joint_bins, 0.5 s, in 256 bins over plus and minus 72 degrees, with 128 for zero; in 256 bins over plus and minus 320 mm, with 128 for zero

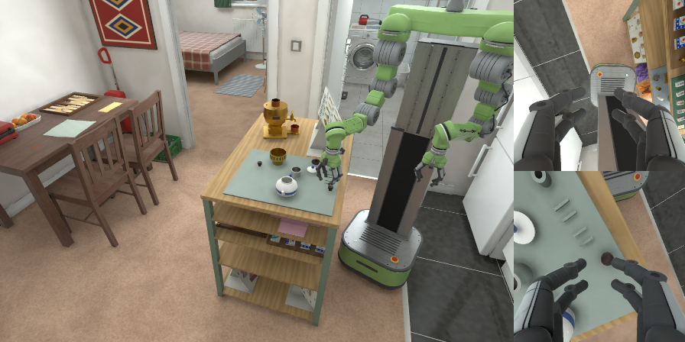R joints 4 -8 50 61 133 128 51, 504 -235 932, -1 -1 -100, 19 98 -1, 36, tips 19 -26 147, 18 26 147, -18 26 147, -18 -26 147. L joints -21 -41 18 130 129 136 -120, 238 133 935, 0 0 -100, 0 -100 0, 40, tips 18 28 146, 18 -28 146, -18 -28 146, -18 28 146. Torso joints 840. Base. Camera 1587 211 1794, -63 -51 -58, -62 78 -2

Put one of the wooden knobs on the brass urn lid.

124 132 124 126 130 125 133 73 128 128 128 128 128 128 128 128 128 128 128 128 128 128 128 128 128 128 128 81 128 128 128 128 128 128 128 128 128 128 128 128 128 128 128 128
